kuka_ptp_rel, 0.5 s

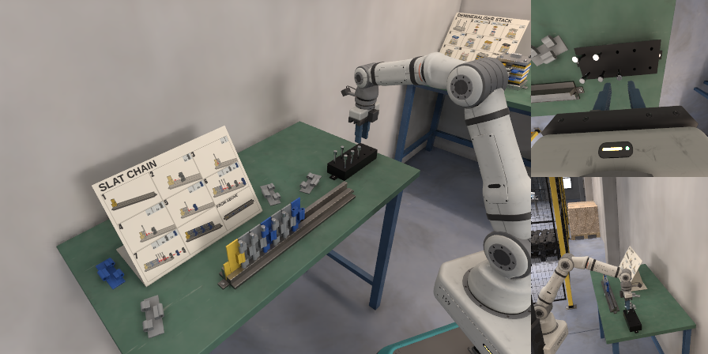R joints 80 28 82 0 69 -16, 156 -575 132, 0 -1 -100, -90 -44 1, 30. Torso joints 382. Base. Camera 766 409 782, -20 -79 -58, -96 29 -6

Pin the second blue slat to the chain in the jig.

PTP_REL {A1 0.04, A2 1.92, A3 2.55, A4 0.11, A5 -3.95, A6 -0.08}
